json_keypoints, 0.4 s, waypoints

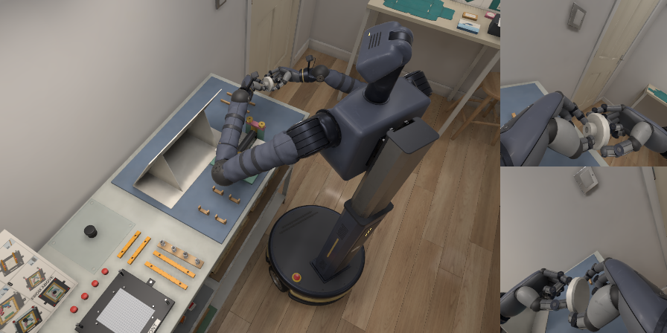R 541 33 157, 0 94 -34, 100 -2 -5, 39, tips 15 10 125, 15 84 125, 6 43 68, -9 40 60, -21 39 54. L 545 66 162, 0 -86 -50, -100 0 0, 12, tips 15 -26 124, 16 -61 125, 7 -45 63, -10 -43 56, -22 -42 51. Base. Camera -405 742 1194, 48 -32 -82, -51 -86 4
{"right": {"points": [541.3, -79.8, 198.3, 511.8, 33.4, 158.3, 570.8, 32.4, 155.5], "thumb": [15.2, 9.6, 124.5], "index": [15.3, 84.0, 125.4], "middle": [6.4, 43.3, 67.7], "ring": [-9.4, 40.0, 60.3], "little": [-20.8, 39.3, 54.4]}, "left": {"points": [544.4, 169.8, 222.1, 529.0, 66.1, 161.7, 560.8, 66.2, 161.7], "thumb": [15.0, -26.1, 124.4], "index": [15.8, -60.9, 125.3], "middle": [6.9, -45.0, 63.2], "ring": [-10.3, -43.0, 56.1], "little": [-21.8, -41.6, 51.3]}, "base": [0.0, 0.0, 0.000]}

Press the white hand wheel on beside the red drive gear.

{"right": {"points": [541.3, -79.7, 198.3, 519.7, 33.3, 158.0, 562.9, 32.6, 156.0], "thumb": [19.4, 57.6, 110.0], "index": [20.2, 37.5, 110.9], "middle": [6.5, 44.4, 63.3], "ring": [-9.7, 41.0, 57.6], "little": [-20.9, 40.4, 52.0]}, "left": {"points": [544.2, 169.7, 222.4, 527.8, 65.9, 162.0, 561.3, 66.0, 162.0], "thumb": [15.0, -24.3, 124.4], "index": [15.3, -63.0, 125.5], "middle": [6.9, -45.1, 63.4], "ring": [-10.7, -42.5, 56.6], "little": [-21.1, -40.7, 52.0]}, "base": [0.0, 0.0, -0.001]}
